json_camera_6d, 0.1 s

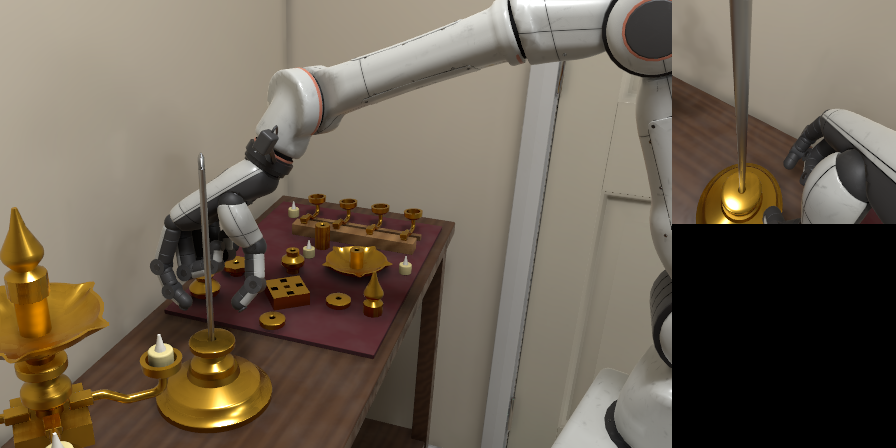R -164 104 963, 4 100 7, -97 2 25, 35, tips 22 27 167, 22 105 167, 9 62 97, -14 58 84, -31 58 76. Base. Camera 1345, 2 -91 -42
{"arm": {"position": [-0.164, 0.104, 0.963], "rotation": [-0.252, 0.074, -0.965, -0.967, 0.018, 0.254], "gripper": 0.035, "thumb": [0.022, 0.027, 0.167], "index": [0.022, 0.105, 0.167], "middle": [0.009, 0.062, 0.097], "ring": [-0.014, 0.058, 0.084], "little": [-0.031, 0.058, 0.076]}, "base": [0.000, 0.000, 0.000]}

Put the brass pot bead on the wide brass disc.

{"arm": {"position": [-0.173, 0.089, 0.997], "rotation": [-0.386, 0.051, -0.921, -0.921, -0.072, 0.383], "gripper": 0.037, "thumb": [0.022, 0.026, 0.166], "index": [0.022, 0.106, 0.167], "middle": [0.009, 0.062, 0.104], "ring": [-0.014, 0.058, 0.090], "little": [-0.030, 0.056, 0.081]}, "base": [0.000, 0.000, 0.000]}
